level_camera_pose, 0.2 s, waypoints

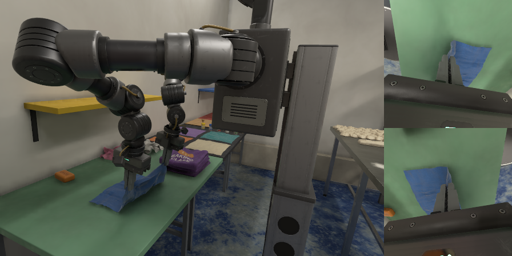R -90 358 872, -17 99 1, 90 16 -40, 3. L -183 358 657, -12 99 11, -91 -16 39, 3. Base. Camera 467, 1 23 97, 100 -6 0
R477589468483599501590516460003 L454590414488599511409484539003 B500500500

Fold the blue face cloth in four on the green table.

R483595466484599501590515460000 L460595412489599511409485539000
